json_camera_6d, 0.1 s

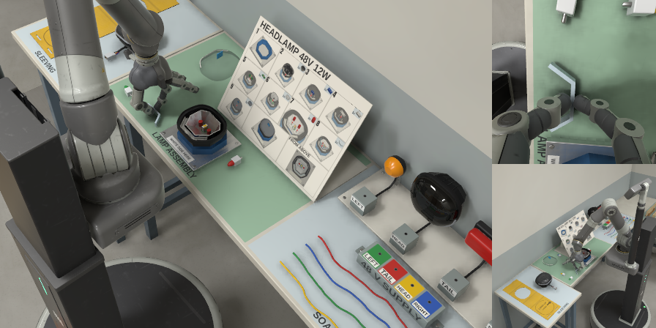R -261 -164 1811, -1 63 77, 76 -50 42, 1, tips 0 -16 176, 30 124 158, 0 9 178, -30 124 157. Camera 1322, 1 -64 -77
{"arm": {"position": [-0.261, -0.164, 1.811], "rotation": [-0.654, -0.590, 0.474, 0.757, -0.501, 0.419], "gripper": 0.001, "thumb": [0.000, -0.016, 0.176], "index": [0.030, 0.124, 0.158], "middle": [0.000, 0.009, 0.178], "ring": [-0.030, 0.124, 0.157]}}

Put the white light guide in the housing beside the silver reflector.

{"arm": {"position": [-0.258, -0.175, 1.799], "rotation": [-0.802, -0.468, 0.371, 0.597, -0.629, 0.497], "gripper": 0.000, "thumb": [0.000, -0.007, 0.172], "index": [0.030, 0.117, 0.164], "middle": [0.000, -0.005, 0.171], "ring": [-0.030, 0.118, 0.163]}}
